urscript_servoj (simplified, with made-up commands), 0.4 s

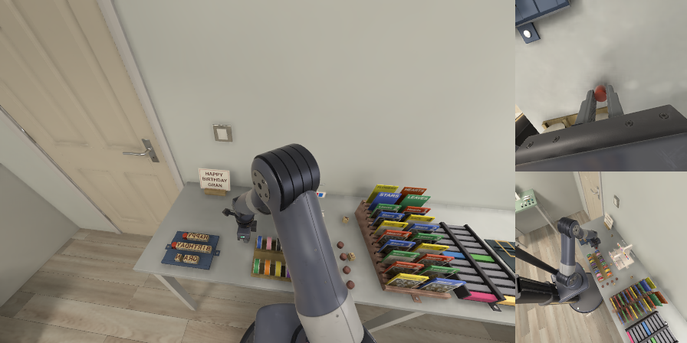R joints -36 45 97 0 39 -53, 401 248 25, -1 0 -100, 100 -1 -1, 20. Torso joints 495. Base. Camera 25 163 730, 76 7 -65, 10 -100 0
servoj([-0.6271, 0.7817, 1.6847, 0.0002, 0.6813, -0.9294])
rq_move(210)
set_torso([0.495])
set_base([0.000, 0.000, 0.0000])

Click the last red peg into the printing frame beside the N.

servoj([-0.6330, 0.7238, 1.6799, 0.0003, 0.7439, -0.9234])
rq_move(255)
